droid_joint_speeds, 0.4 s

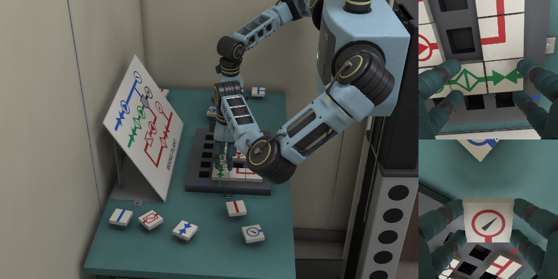R joints 20 72 -48 122 -119 78 16, 353 -303 864, 0 0 -100, -88 -48 0, 43, tips 19 -29 130, 19 30 131, -19 29 131, -19 -29 131. L joints 43 11 -74 95 -136 96 154, 367 -31 854, 1 -1 -100, 19 98 0, 54, tips 19 36 131, 19 -34 131, -19 -35 131, -19 35 131. Torso joints 765. Base. Camera 384 1282 1808, 2 -83 -56, -100 -2 -1

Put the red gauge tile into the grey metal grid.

[0.15, -0.26, -0.27, 0.18, -0.22, 0.19, -1.23, 0.75, 0.000, 0.000, 0.000, 0.000, 0.000, 0.000, 0.000, 0.000, 0.000, 0.000, 0.000, 0.000, 0.15, 1.00, -0.23, 0.73, 0.29, -0.32, -1.89, 0.52, 0.000, 0.000, 0.000, 0.000, 0.000, 0.000, 0.000, 0.000, 0.000, 0.000, 0.000, 0.000, 0.000, 0.000, 0.000, 0.000]
